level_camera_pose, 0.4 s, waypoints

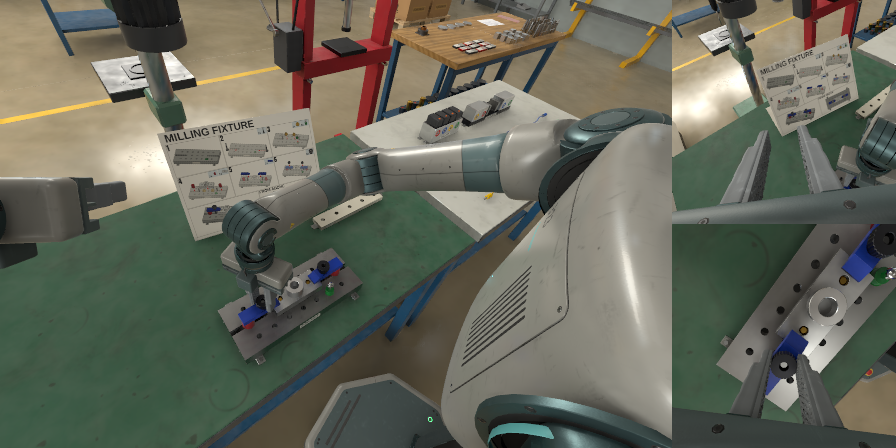R -98 650 327, 0 100 0, 92 0 -40, 30. L -265 287 279, -9 61 78, 99 0 12, 35. Camera 1603, 8 75 66, 99 -10 0
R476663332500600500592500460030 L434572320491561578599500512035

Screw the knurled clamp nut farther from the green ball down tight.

R476663332500600500591500460042
